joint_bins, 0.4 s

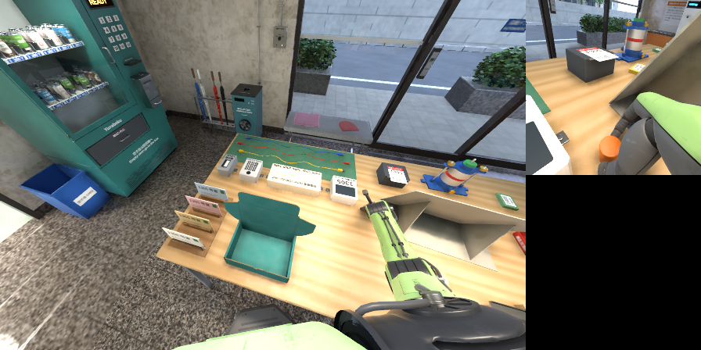R joints 14 36 51 -39 94, 507 -584 22, 44 3 -90, 8 -100 0, 21, tips 15 21 124, 15 71 125, 6 43 74, -10 40 66. Torso joints 837. Base. Head -8 48. Camera 128 -12 771, 66 -9 -74, -14 -99 0

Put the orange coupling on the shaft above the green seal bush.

128 128 128 128 128 5 128 132 128 128 126 128 128 128 128 128 128 128 128 128 128 128 128 128
